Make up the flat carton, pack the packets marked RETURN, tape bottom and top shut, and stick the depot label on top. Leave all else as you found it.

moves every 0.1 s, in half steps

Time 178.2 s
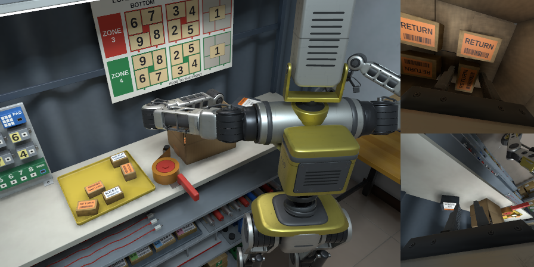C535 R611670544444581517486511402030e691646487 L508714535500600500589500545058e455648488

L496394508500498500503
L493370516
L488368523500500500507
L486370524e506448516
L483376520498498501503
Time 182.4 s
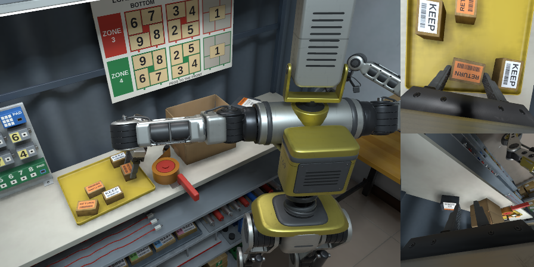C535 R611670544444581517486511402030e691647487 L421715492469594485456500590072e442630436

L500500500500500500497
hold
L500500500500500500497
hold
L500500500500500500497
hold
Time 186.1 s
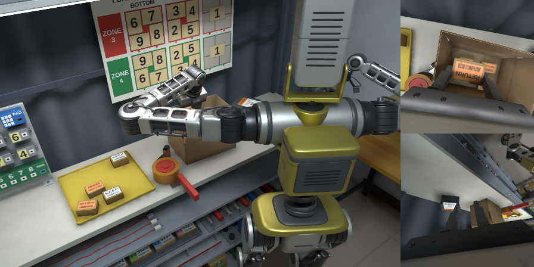C535 R611670544444581517486511402030e691647487 L481679533484594530589500546065e443634463

L495602512e498508501
L495602512e502512506
L493594511
L496584508
L499558506
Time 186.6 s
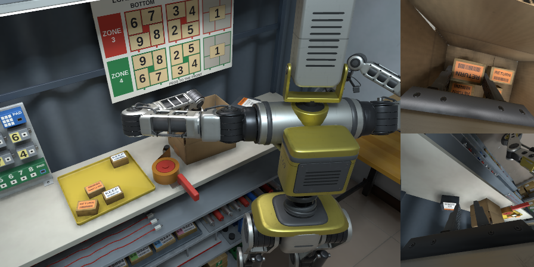C535 R611670544444581517486511402030e691647487 L480704536484594530589500546065e443638465

L498528501
L500506500500500500514
hold
hold
hold
L502470496
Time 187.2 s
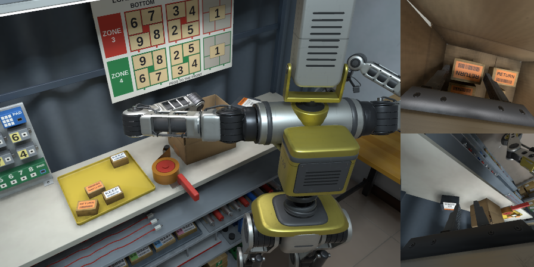C535 R611670544444581517486511402030e691647487 L480706536484594530589500546079e444639465

L504416492
L507378486500500500497
L507368484
L502376480500500500497
L491388476499496498500
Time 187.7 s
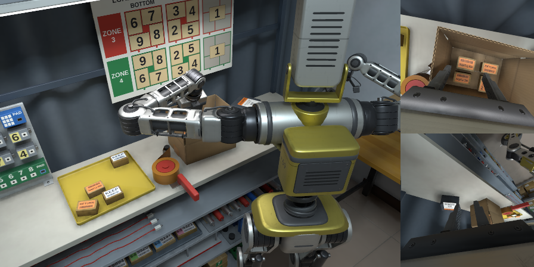C535 R611670544444581517486511402030e691647487 L481677533484594531589500546073e443633462

L464416463497488497500
L424454446496480495500
L398482434496474493500
L388494429495470491500
L389500426495468491500e509500396
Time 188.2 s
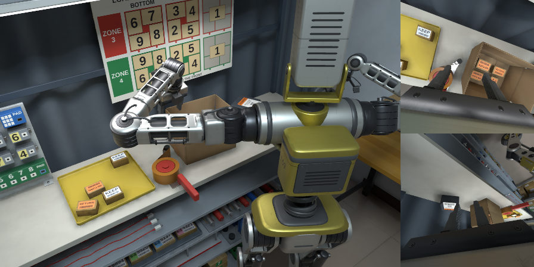C535 R611670544444581517486511402030e691647487 L461665518485596525578497562073e442630440

L390504425494468492500
L396514423494468492500
L404528416494466492500
L410540414495464491500
L413546411495462491500e530502430
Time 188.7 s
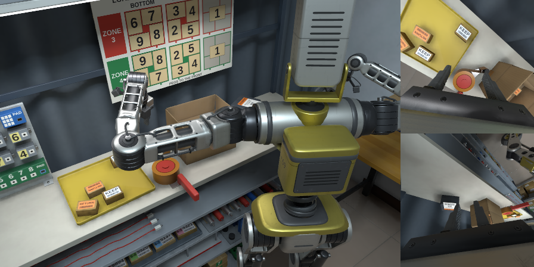C535 R611670544444581517486511402030e691647487 L434670495487598515555494583073e448630416

L414548410495462491500e528506446
L414548410495462491500e522506461
L416550409492464491500
L417550410492464491500
L417548410495462491500
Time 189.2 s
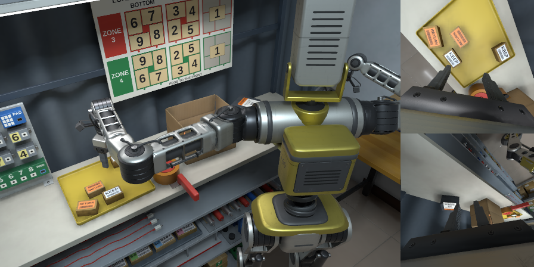C535 R611670544444581517486511402030e691646487 L411684471492600506522496597073e454631406

L416548412495462491500
L414548410494464492500
L416548412494464492500
L435536432495470494500
L470516470497486497500
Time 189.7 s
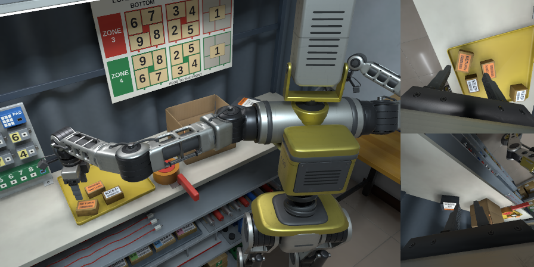C535 R611670544444581517486511402030e691646487 L390696447500600500489500599073e452632410

hold
L500498503
L498500501
hold
L500516500500500500497e498510501
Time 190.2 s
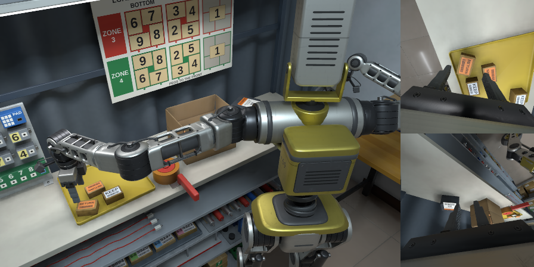C535 R611670544444581517486511402030e691646487 L389697446500600500488500599073e451632411

L502542499e500520503
L502558499
L500558500500500500497
L500556497
L500552500500500500497
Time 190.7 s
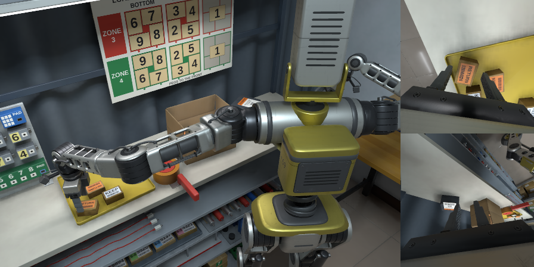C535 R611670544444581517486511402030e691646487 L389710446500600500487500599067e450637412

L500538500
L500516500501500502497
hold
L500500500500500500497
hold
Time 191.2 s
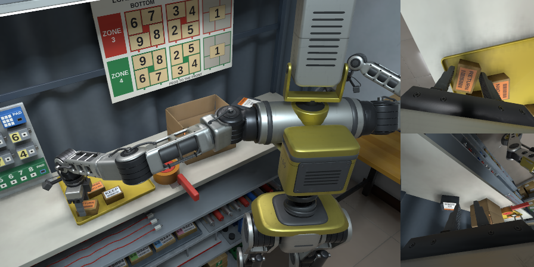C535 R611670544444581517486511402030e691646487 L389715446500600500487500599058e450639413

L500500500500500500497
hold
L500500500500500500497
hold
L500500500500500500497
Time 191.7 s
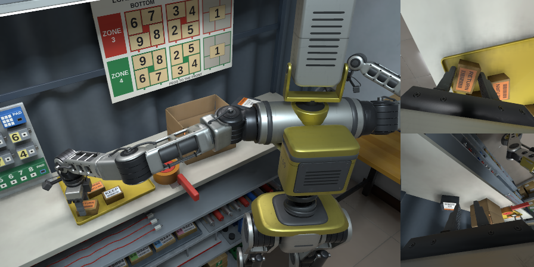C535 R611670544444581517486511402030e691646487 L389715446500600500488500599052e450639413

hold
L500500500500500500497
L500500500
hold
L500470500500500500497
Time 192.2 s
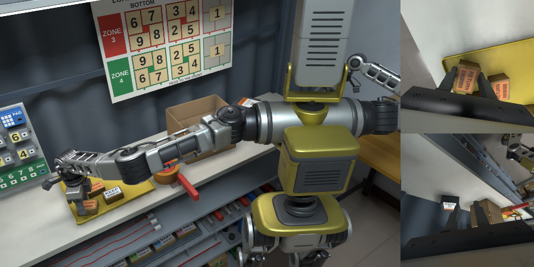C535 R611670544444581517486511402030e691646487 L389715446500600500488500599047e450639413

L500418500
L511392509500506500500
L529398528500514500500
L548418551499522498500
L567440574499532498500e503488495
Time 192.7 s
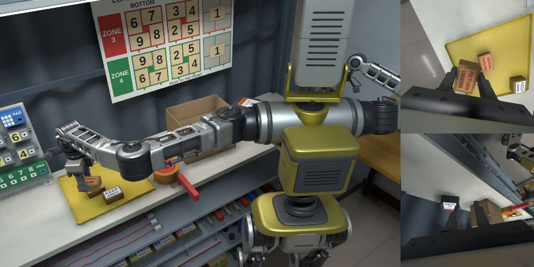C535 R611670544444581517486511402030e691646487 L397690454500600500500500600047e452631409

L580452587500540500500e502494499
L586456590500542500500e495494509
L586458590500542500500e488496520
L584458591502542499500e481498534
L584458591500542497500e478502542
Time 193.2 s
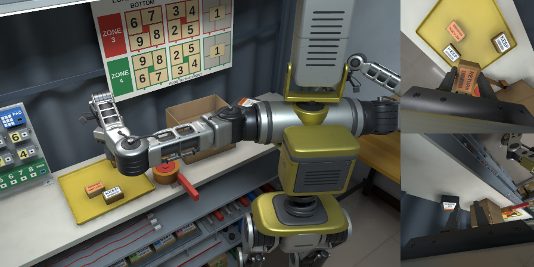C535 R611670544444581517486511402030e691646487 L419678478499600500538500592047e450629412

L586458590500540497500
L586458590502540499500
L584458588500542500500
L584458588500540500500
L587462589500538500500
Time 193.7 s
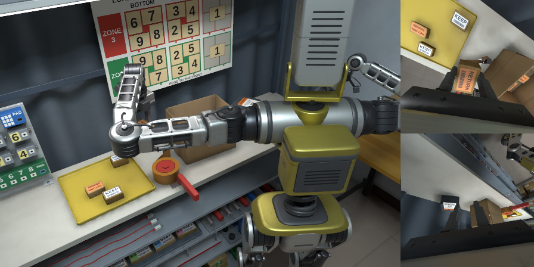C535 R611670544444581517486511402030e691646487 L442667503499600500570501572047e443630430

L591472583502534499500
L598484577500528497500
L606494570499522498500
L610500569500520500500
L610502569500520500500
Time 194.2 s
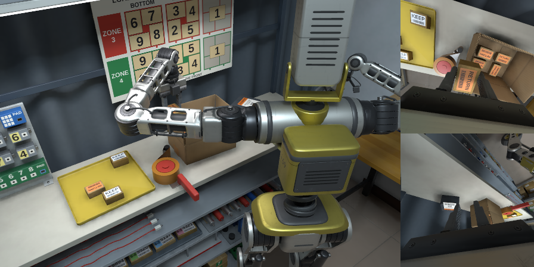C535 R611670544444581517486511402030e691646487 L470664523500600500585501553047e442631458

L609502568502518499500
L585502552502514499500
L542500525
hold
hold
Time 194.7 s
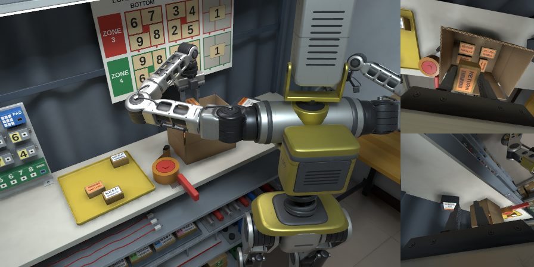C535 R611670544444581517486511402030e691646487 L484664532500600500589500546047e447632475

hold
L504544492
L507588484
L509606479
L510604481e493512480
